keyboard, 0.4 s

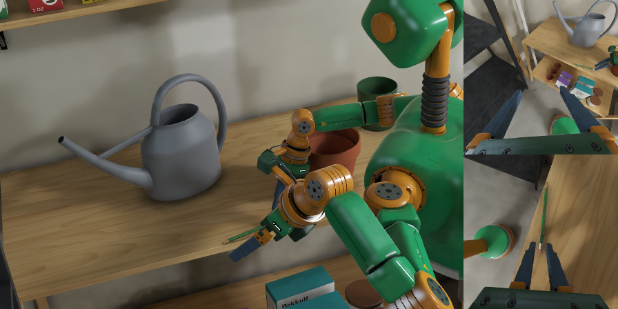R 23 1075 1464, -28 95 -11, -49 -5 87, 21. L -32 783 990, -51 73 45, 61 -7 79, 80. Camera 1110, -5 53 85, 100 9 0

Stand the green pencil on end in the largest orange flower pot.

R> f4
